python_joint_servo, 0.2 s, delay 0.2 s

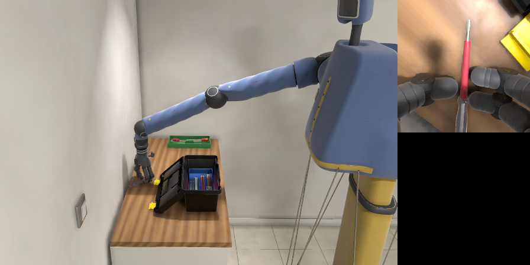R joints 74 5 -130 20 -57 31 -20, 1018 -248 9, 0 0 -100, -77 64 0, 12, tips 0 -18 159, 15 17 160, -15 17 160. Torso joints 910. Base. Camera 474 1442 1061, 12 -91 -39, -99 -14 1
arm.servo_j([1.298, 0.085, -2.268, 0.343, -0.995, 0.533, -0.354])
arm.gripper.move(0.012)
arm.move_thumb(0.000, -0.018, 0.159)
arm.move_index(0.015, 0.017, 0.160)
arm.move_middle(-0.015, 0.017, 0.160)
torso.move(0.910)
base.move(0.000, 0.000, 0.000)

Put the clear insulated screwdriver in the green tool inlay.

arm.servo_j([1.269, 0.054, -2.337, 0.281, -0.954, 0.595, -0.328])
arm.gripper.move(0.013)
base.move(0.000, 0.000, 0.001)
